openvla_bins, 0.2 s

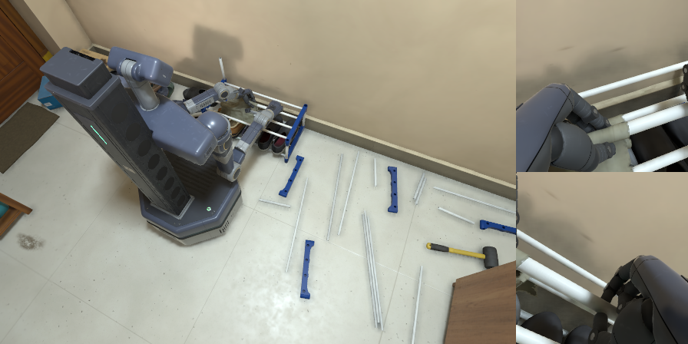R 93 -342 1701, 19 11 98, 43 -90 1, 2, tips 17 34 106, 19 57 107, 6 45 63, -10 43 56, -22 42 51. L -28 -389 1729, 49 60 63, -44 80 -41, 2, tips 14 -36 125, 22 -57 128, 4 -49 124, -13 -47 122, -28 -49 109. Base. Camera 1586, -5 -48 -88

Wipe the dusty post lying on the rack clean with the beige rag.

138 132 125 128 128 128 0 128 128 128 128 128 128 128 128 128 128 128 128 128 128 128 128 128 128 128 128 128 0 128 128 128 128 128 128 128 128 128 128 128 128 128 128 128 128 128 128
